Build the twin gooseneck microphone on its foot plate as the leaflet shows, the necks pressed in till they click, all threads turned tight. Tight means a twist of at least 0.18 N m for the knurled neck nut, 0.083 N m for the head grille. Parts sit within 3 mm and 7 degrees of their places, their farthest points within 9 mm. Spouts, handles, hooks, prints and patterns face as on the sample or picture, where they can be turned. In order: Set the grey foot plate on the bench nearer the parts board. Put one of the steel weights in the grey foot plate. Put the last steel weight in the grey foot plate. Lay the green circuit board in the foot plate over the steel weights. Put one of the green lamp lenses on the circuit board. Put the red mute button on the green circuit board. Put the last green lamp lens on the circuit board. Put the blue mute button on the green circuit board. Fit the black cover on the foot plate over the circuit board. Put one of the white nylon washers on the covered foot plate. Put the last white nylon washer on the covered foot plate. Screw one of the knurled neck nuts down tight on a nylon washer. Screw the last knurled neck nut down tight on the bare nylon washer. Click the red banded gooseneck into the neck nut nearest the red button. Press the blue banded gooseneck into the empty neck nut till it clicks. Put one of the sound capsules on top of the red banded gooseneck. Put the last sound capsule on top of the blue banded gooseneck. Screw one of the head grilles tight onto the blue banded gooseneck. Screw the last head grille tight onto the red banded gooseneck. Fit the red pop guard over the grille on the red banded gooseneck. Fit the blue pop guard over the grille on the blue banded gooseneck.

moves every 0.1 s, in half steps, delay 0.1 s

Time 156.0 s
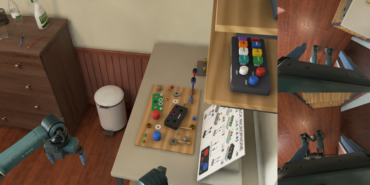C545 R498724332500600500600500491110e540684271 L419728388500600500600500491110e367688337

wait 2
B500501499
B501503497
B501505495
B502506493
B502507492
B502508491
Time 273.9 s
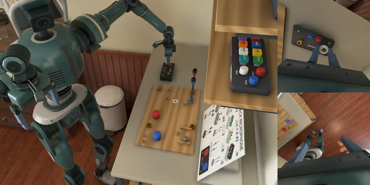C545 R415660389500600500440500420110e341620385 L534775594500600500507500600029e478670592

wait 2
L504502499
L508502497
L511502497
L511502497
L511502497
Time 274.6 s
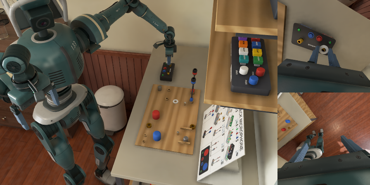C545 R415660389500600500440500420110e341620385 L536776593500600500506500600029e480671591

L510504499
L504506499
L500510500
L499510501
L499510501
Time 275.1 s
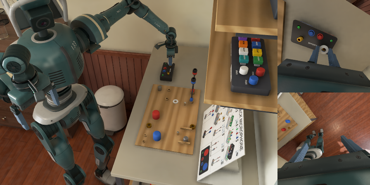C545 R415660389500600500440500420110e341620385 L537777593500600500506500600029e481672590

L500510500
L500512500
L500512500
L500510500
L500510500
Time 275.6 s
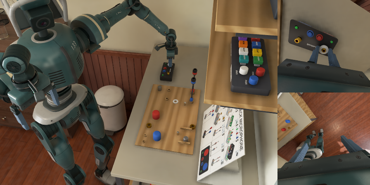C545 R415660389500600500440500420110e341620385 L537780593500600500506500600029e483674589

L500510500
L500510500
L499512499
L500500500
hold
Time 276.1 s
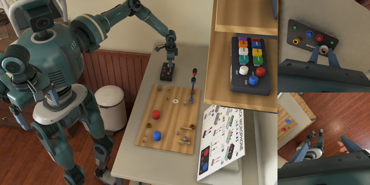C545 R414660389500600500440500420110e341620385 L537781593501600500506500600029e483674589

hold
hold
hold
hold
L499502501
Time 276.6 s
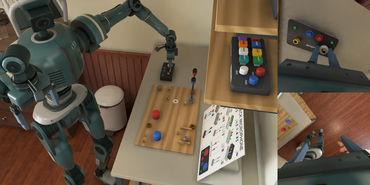C545 R415660389500600500440500420110e341620385 L537781593501600500506500600029e483674589

hold
L499504501
hold
L500506500
L500508500
L500510500
hold
L499512501
hold
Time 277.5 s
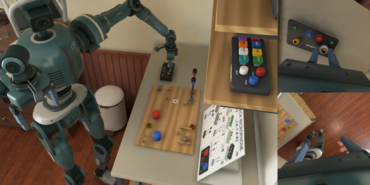C545 R414660389500600500440500420110e341620385 L537782593501600500506500600029e483675589

hold
hold
L499510499
L499512499
L499516499
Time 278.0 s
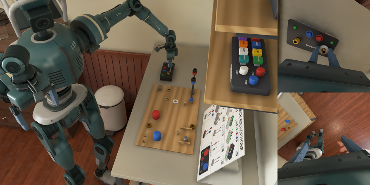C545 R414660389500600500440500420110e341620385 L537782593501600500506500600029e483675589

L499520499
L499522499
L500502500
hold
hold
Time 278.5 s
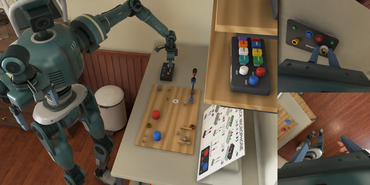C545 R415660389500600500440500420110e341620385 L537782593500600500506500600029e483675589

hold
hold
hold
L499502499500500500512
hold
hold
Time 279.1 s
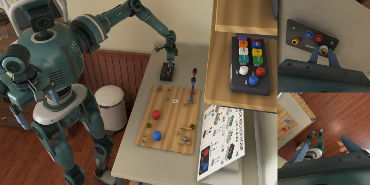C545 R415660389500600500440500420110e341620385 L537782593501600500506500600038e483675589

hold
L500498497
L500482494
L501466490500498500504
L501458467499490499500
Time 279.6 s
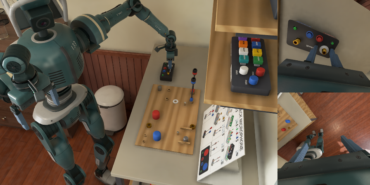C545 R415660389500600500440500420110e341620385 L537780592500600500506500600041e482673590

L502464438500484497500
L502474412500478494500
L502486395500472494500
L502494390500470494500
L502498390500470494500
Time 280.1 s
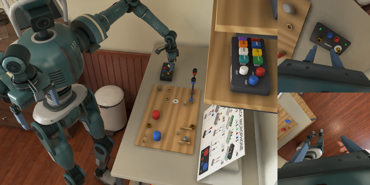C545 R415660389500600500440500420110e341620385 L537773572504600501488500599045e481671591

L502498390500472494500
L501498388501472496500
L502498390501470496500
L502500390501470493500
L501506391503470494500
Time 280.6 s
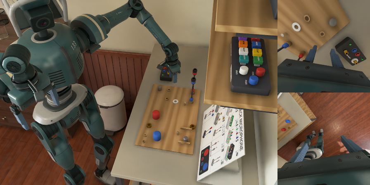C545 R415660389500600500440500420110e341620385 L538772543509600504463500593045e488678584

L499514395501472496500
L501532411501476496500e543544442
L501548431501480496500e538542442
L501552459501488499500e525530457
L500544483500494500500e513526473
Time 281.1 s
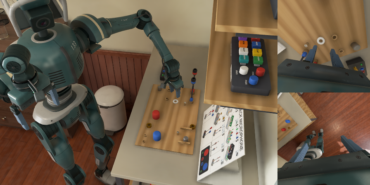C545 R415660389500600500440500420110e341620385 L538780520512599508444500583045e498689570

L501524496e504512490
hold
hold
hold
L503506500
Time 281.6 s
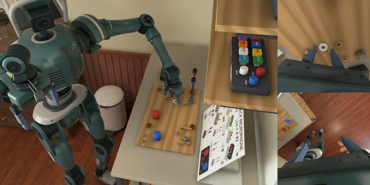C545 R415660389500600500440500420110e341620385 L538784519512599508443500582045e499690569

L503514500
L503518500
L501514501
L500512500
L500510500
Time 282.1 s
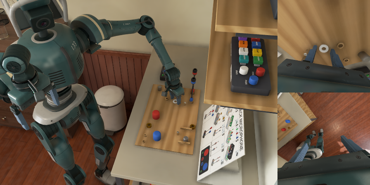C545 R415660389500600500440500420110e341620385 L538787519512599508443500582045e499692568

hold
L500504500
L500504500501500499478
hold
hold
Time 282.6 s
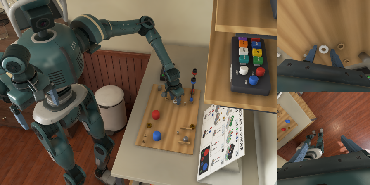C545 R415660389500600500440500420110e341620385 L538788519512599509443500582041e499692567

hold
hold
hold
L499504501500500500492
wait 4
L499488504499502501500
L499470513499506501500
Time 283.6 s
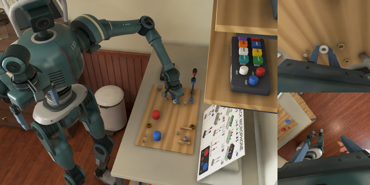C545 R415660389500600500440500420110e341620385 L538787519512599508443500582030e499692568

L495456537500514500500
L488454564500522500500
L484462588500530500500
L482472598500534500500
L481480602500536500500
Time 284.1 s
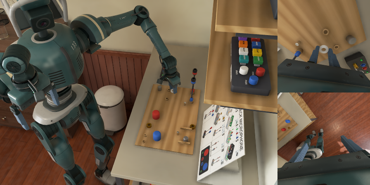C545 R415660389500600500440500420110e341620385 L535777537514599505462500593030e490680582

L482480601500536500500
L480480601500536500500
L480480601500536500500
L481486599501534501500
L485494589501532501500
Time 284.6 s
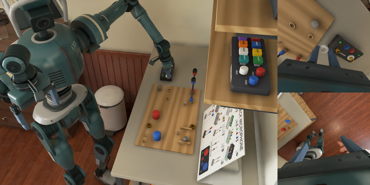C545 R415660389500600500440500420110e341620385 L530772563515599501493500600030e477667593

L489508565500524500500
L493518538501514499500
L496516516
L499506504500502500500
hold
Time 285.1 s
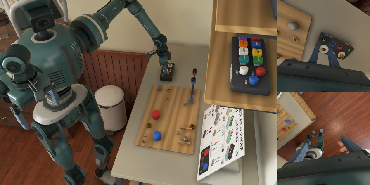C545 R415660389500600500440500420110e341620385 L528775573515599499505500600030e475665594

L500500500
hold
L506502500
L510502499
L511502500
L511502500
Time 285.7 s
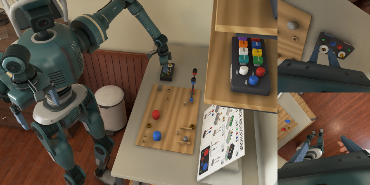C545 R415660389500600500440500420110e341620385 L530775572515599499505500600030e475665594

L513502501
L511502500
L510504501
L506506500
L500510500
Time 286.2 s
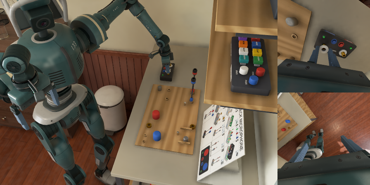C545 R415660389500600500440500420110e341620385 L532776573515599499505500600030e477667593

L497510500
L500510500
L500510500
L500512500
L500510500
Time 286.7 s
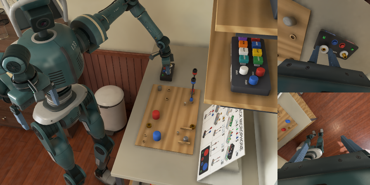C545 R415660389500600500440500420110e341620385 L532778573515599499505500600030e478668592

L500510500
L500510500
L500510500
L500510500
L500510500
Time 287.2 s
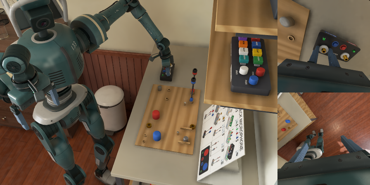C545 R415660389500600500440500420110e341620385 L532781573515599499505500600030e479670591

L500510500
L500510500
L500500500
hold
hold
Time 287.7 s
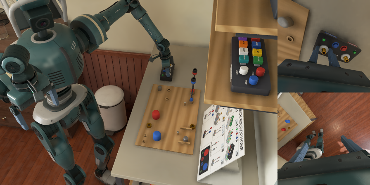C545 R415660389500600500440500420110e341620385 L532782573515599499505500600030e480670591

hold
hold
hold
L500500500500500500511
hold
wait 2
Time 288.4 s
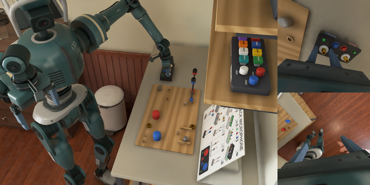C545 R415660389500600500440500420110e341620385 L532782573515599499505500600041e480670591

L500492500
L500474500
L497458486500498500500
L486448461500494503500
L477450432500490503500
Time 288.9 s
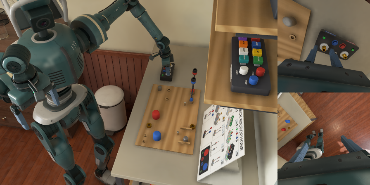C545 R415660389500600500440500420110e341620385 L532776571515599499504500600041e477666593

L470460414500488503500
L465474401500486506500
L464484394499484507500
L465492393499484507500
L464498394499484504500
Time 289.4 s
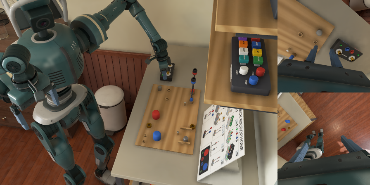C545 R415660389500600500440500420110e341620385 L523767547511599501492500600041e480669591

L461502394499484504500
L461502394499484504500
L462504393500484506500
L464508394500484506500
L464510394497486506500e549556436
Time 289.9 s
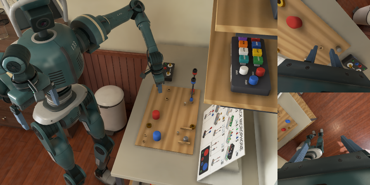C545 R415660389500600500440500420110e341620385 L513768519506600502478500598041e491682581

L464514394497486506500e548554429
L464518394499484504500e545556420
L462522396499484504500
L463530401499486504500
L465540407499486504500
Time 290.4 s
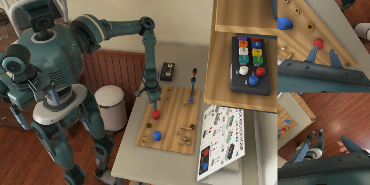C545 R415660389500600500440500420110e341620385 L503772491502600501465500594041e502697560

L474544424497488503500
L484542451497492503500
L491532477
L496516493
hold
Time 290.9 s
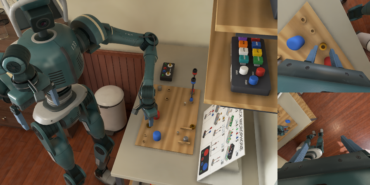C545 R415660389500600500440500420110e341620385 L498782477500600500458500591041e502706548

hold
L501510499
L501522499
L501528499
L500524500
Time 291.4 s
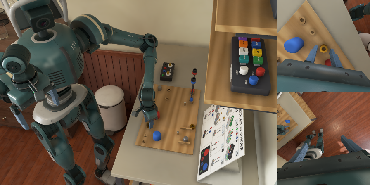C545 R415660389500600500440500420110e341620385 L499786476500600500458500591041e502708548

L500518500
L500512500
hold
L500506500500500500473
hold
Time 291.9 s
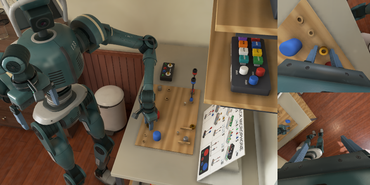C545 R414660389500600500440500420110e341620385 L499788476500600500458500591038e501709547

hold
hold
hold
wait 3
L501486501
L503464508500498500500
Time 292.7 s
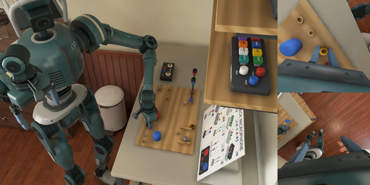C545 R415660389500600500440500420110e341620385 L498787476500600500458500591027e502708547

L511442525500496500500e509462534
L516436549500494500500e503450554
L525450578500490500500e491446575
L532470599500486500500
L535486610500484500500
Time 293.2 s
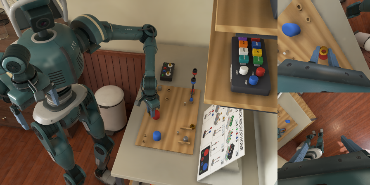C545 R415660389500600500440500420110e341620385 L504775492500600500451500587027e500696563

L536494611500484500500
L535496610500486500500
L536496611501486501500
L536494611503484500500
L536494611501484499500
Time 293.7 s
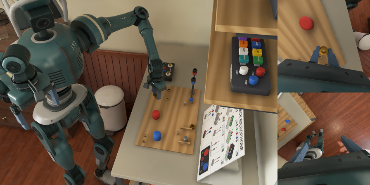C545 R415660389500600500440500420110e341620385 L513773521500600500439500580027e490681582

L536496611501486499500
L536496611500486500500
L536494611500484500500
L536494611501484499500
L536496611501486499500
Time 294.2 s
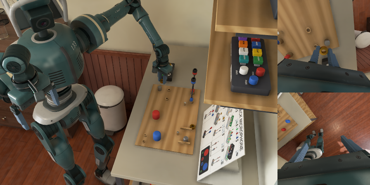C545 R415660389500600500440500420110e341620385 L523772550500600500429500570027e481669591

L536496611500486500500e477482514
L536494611500484500500
L535494610501484499500
L533500609503486500500
L532508602500488500500
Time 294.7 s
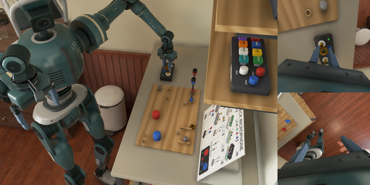C545 R415660389500600500440500420110e341620385 L532771580500600500420500560027e477666593

L523520573500490500500
L514524545501494499500
L504518518
hold
hold
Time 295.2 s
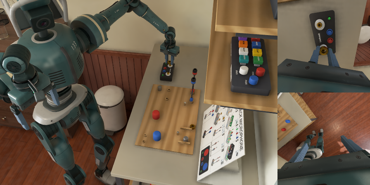C545 R415660389500600500440500420110e341620385 L536775591501600500417501556027e480670591

hold
L500500500
L503502503
L504504507
L506504508
L507502510
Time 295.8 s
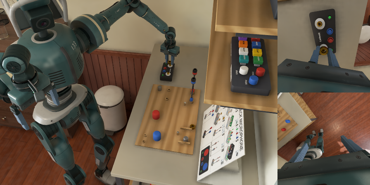C545 R415660389500600500440500420110e341620385 L536776592501600500417501556027e481670591

L504504507
L501508501
L500512500
L500512500
L500512500
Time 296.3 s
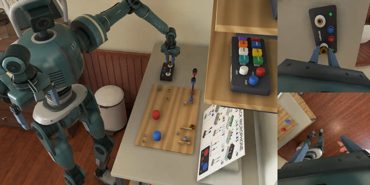C545 R415660389500600500440500420110e341620385 L537778593501600500417501556027e482672590

L500510500
L500510500
L500510500
L500512500
L500512500
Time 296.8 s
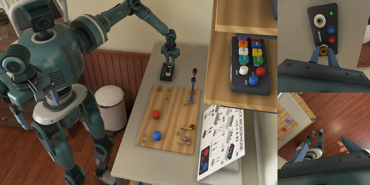C545 R415660389500600500440500420110e341620385 L537781593501600500417500556027e483674589

L500500500
hold
hold
hold
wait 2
L499500499500504500500
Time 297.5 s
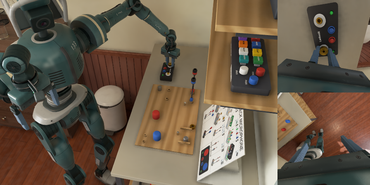C545 R415660389500600500440500420110e341620385 L537781593500600500417500556027e483674589

L499502499500530500500
L497504500500560500500
L497504500500588500500
L497504500500606503500
L497504500500614503500
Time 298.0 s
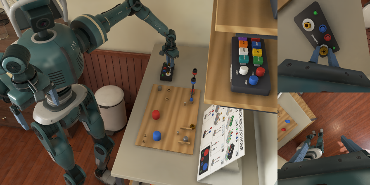C545 R415660389500600500440500420110e341620385 L537781593501600500462500592027e483674589

L497504500501616501500
L497504500501616501500
L497504500501616501500
L497504500501616501500
L497504500500616503500
